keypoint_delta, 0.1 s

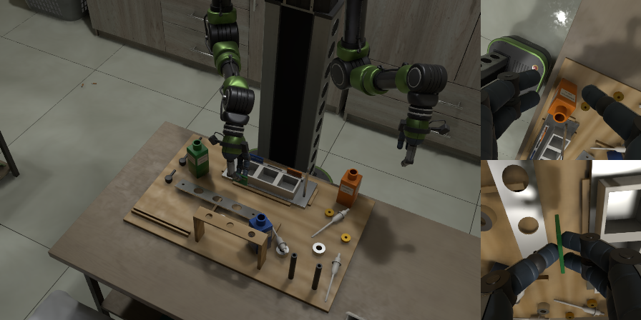R 13 1188 1048, 17 98 -12, 46 3 89, 0, tips 0 -9 145, 12 8 146, -12 8 146. L 467 1045 1005, 2 99 14, -16 14 -98, 40, tips 0 29 145, 12 -28 147, -12 -28 147. Base. Camera 1298, 1 73 68, 100 -1 0

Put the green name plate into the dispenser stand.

R555499541503500508499499500t500506498i500496498m500496498 L500500500499501495501499504t500500500i500500500m500500500 B500500500
